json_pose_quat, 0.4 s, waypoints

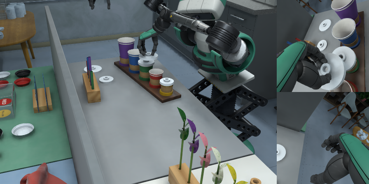R 580 -397 1113, 0 0 -100, 94 -35 0, 76, tips 15 1 125, 21 92 126, 4 92 125, -12 92 122, -27 93 108. L 433 -21 961, 0 2 -100, -71 70 1, 25, tips 15 -24 124, 21 -65 126, 4 -64 125, -12 -58 122, -28 -60 110. Base. Camera 922 1284 1495, -28 -83 -48, -95 32 0
{"right": {"position": [0.580, -0.397, 1.113], "rotation": [0.001, 0.821, 0.570, -0.002], "gripper": 0.076, "thumb": [0.015, 0.001, 0.125], "index": [0.021, 0.092, 0.126], "middle": [0.004, 0.092, 0.125], "ring": [-0.012, 0.092, 0.122], "little": [-0.027, 0.093, 0.108]}, "left": {"position": [0.433, -0.021, 0.961], "rotation": [0.004, -0.385, 0.923, 0.007], "gripper": 0.025, "thumb": [0.015, -0.024, 0.124], "index": [0.021, -0.065, 0.126], "middle": [0.004, -0.064, 0.125], "ring": [-0.012, -0.058, 0.122], "little": [-0.028, -0.060, 0.110]}, "base": [0.000, 0.000, 0.000]}

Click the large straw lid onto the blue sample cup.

{"right": {"position": [0.580, -0.397, 1.112], "index": [0.021, 0.093, 0.126], "little": [-0.027, 0.094, 0.108]}, "left": {"position": [0.443, -0.140, 0.969], "rotation": [0.004, -0.385, 0.923, 0.001], "gripper": 0.011, "thumb": [0.016, -0.032, 0.123], "index": [0.021, -0.060, 0.125], "middle": [0.004, -0.061, 0.125], "ring": [-0.012, -0.059, 0.122], "little": [-0.028, -0.061, 0.110]}}
